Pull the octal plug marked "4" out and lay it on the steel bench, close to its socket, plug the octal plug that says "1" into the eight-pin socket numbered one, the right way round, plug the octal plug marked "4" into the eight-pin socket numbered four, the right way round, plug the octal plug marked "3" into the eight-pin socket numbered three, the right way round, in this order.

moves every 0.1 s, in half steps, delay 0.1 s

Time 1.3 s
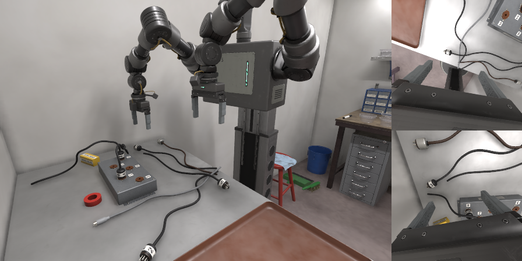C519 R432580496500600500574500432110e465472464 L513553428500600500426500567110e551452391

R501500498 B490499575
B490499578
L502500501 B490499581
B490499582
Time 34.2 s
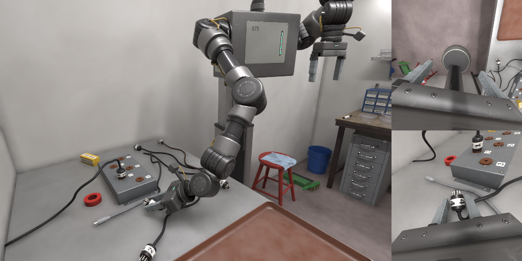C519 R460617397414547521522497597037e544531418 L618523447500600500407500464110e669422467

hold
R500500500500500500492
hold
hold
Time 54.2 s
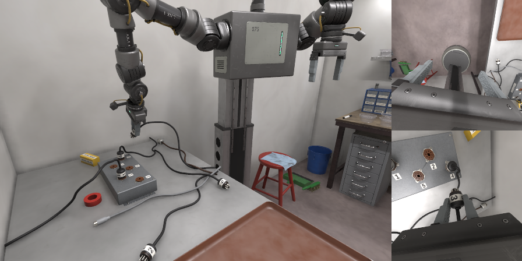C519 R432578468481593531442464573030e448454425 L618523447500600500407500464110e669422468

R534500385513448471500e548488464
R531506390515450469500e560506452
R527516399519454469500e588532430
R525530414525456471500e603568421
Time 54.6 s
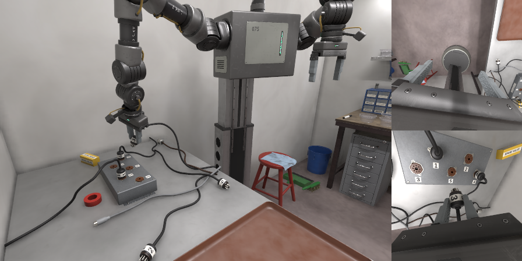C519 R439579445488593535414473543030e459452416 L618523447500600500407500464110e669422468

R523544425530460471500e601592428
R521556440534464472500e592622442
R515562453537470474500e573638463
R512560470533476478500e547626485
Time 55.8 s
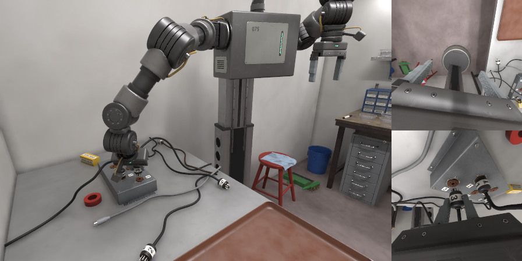C519 R445598424496576565400497499030e486492400 L619523447500600500407500464110e669422468

hold
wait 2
R500506500502500497500
R500514500
R500516500502500497500
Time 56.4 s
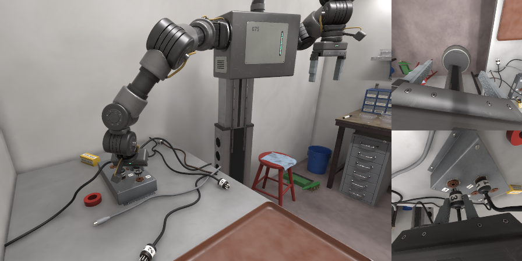C519 R445599424497576565400498498030e485492400 L619523447500600500407500464110e669422468

R500514500
R501510503
R502508501
R500508500
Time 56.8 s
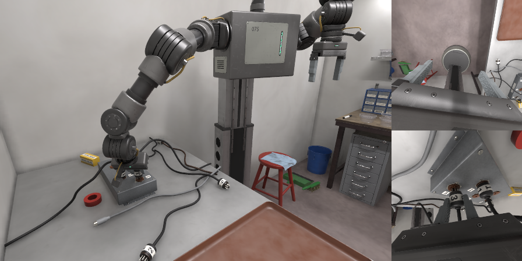C519 R445602425498575566400499498030e484496401 L618523447500600500407500464110e669422468

R499510502
R499510502
R500510500
hold
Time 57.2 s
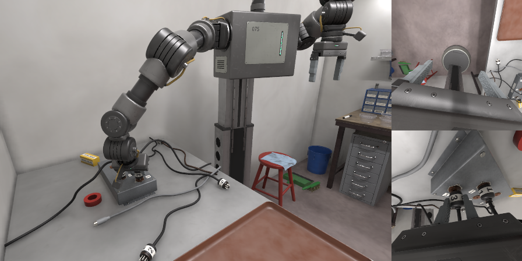C519 R445603424498575566400499498030e484498402 L619523447500600500407500464110e669422468

R500508500
hold
hold
R500510500
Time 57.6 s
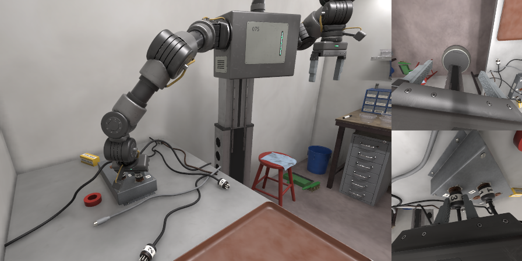C519 R445603424498575566400499498030e484499402 L619523448500600500407500464110e669422468

R500514500
R500518500
R500522500
R500524500
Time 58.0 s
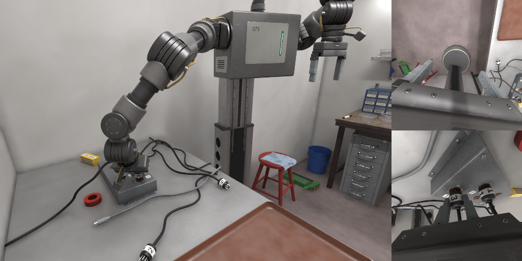C519 R445604424498575566400498498030e484500402 L619523448500600500407500464110e669422468

R500526500
R498526499e499524506
Re503522507
R498514499
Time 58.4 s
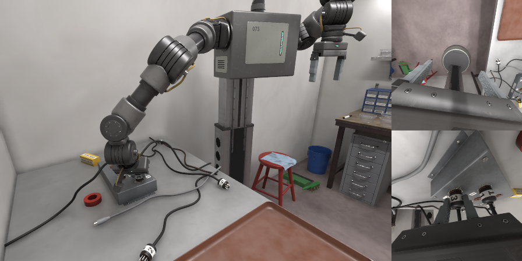C519 R445605424498574567400499499030e484503403 L619523448500600500407500464110e669422468

R498508499
R498502499e514502497
R498496499e514502497
hold
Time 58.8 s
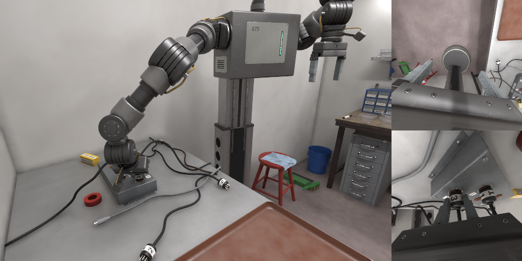C519 R445605424498575566400499499030e485503403 L619523447500600500407500464110e669422467

R498494499
hold
hold
R498496499499500502522
R500498500
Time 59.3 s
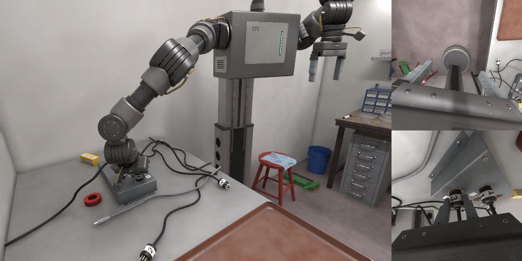C519 R445605425498575566400499499030e486504403 L618523447500600500407500464110e669422468

hold
hold
hold
hold
hold
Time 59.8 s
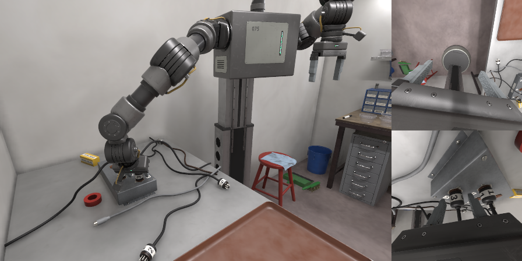C519 R445605424498576566400498499052e486504402 L619523447500600500407500464110e669422467

R500500500
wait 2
R500494493e502504501
R500486486e503502499
R501472472e502494497
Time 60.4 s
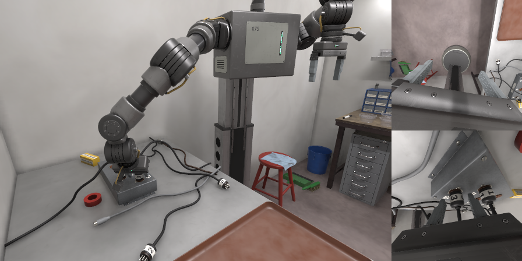C519 R445605424498576565400499499052e486504403 L618523447500600500407500464110e669422467

R502458463e499484494
R504442460
R503432464
R502418473
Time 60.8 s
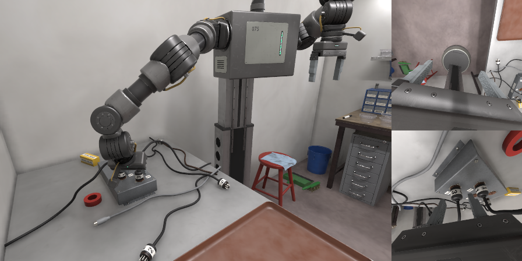C519 R445597417498576565400498498052e487501401 L618523447500600500407500464110e669422468

R502408482
R501398491
R499398497
R500420500
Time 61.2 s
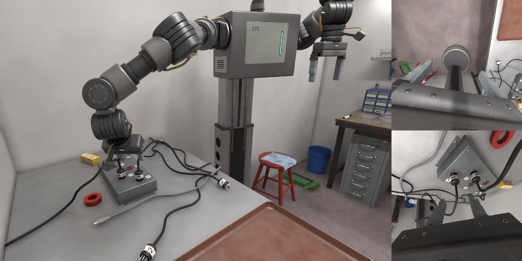C519 R445579413498576565400498499052e491487398 L618523447500600500407500464110e669422467

R501446503
R501474503
hold
hold
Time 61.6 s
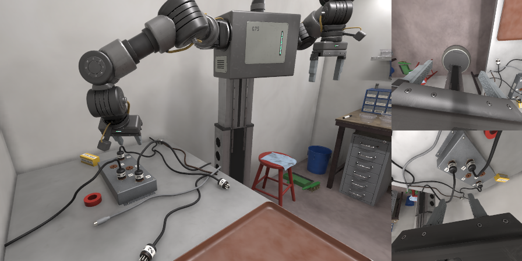C519 R446567413498576565400498498052e494479397 L619523447500600500407500464110e669422467

R500502500
hold
hold
hold
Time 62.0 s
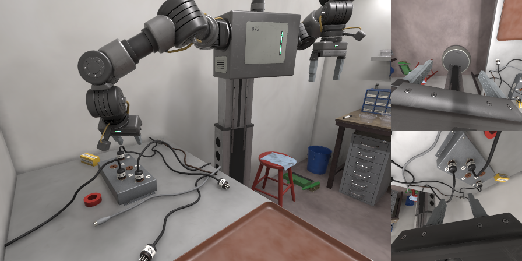C519 R446567413498576565400499498052e494479397 L618523447500600500407500464110e669422467

hold
hold
hold
hold
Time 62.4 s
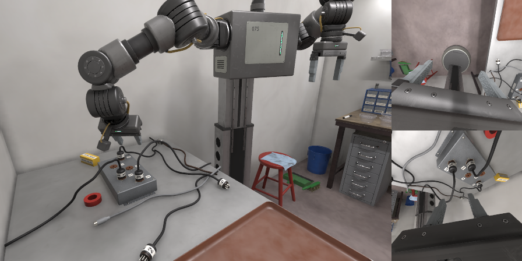C519 R446567413498576565400498499052e494479397 L618523447500600500407500464110e669422468

hold
hold
hold
hold
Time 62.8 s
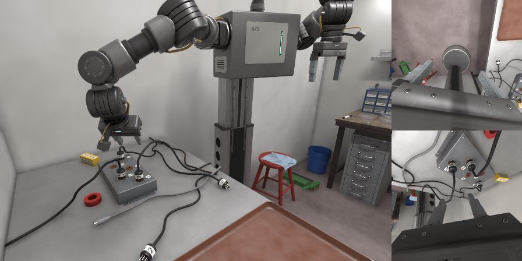C519 R446567413498576565400498499052e494479397 L618523447500600500407500464110e669422468

done
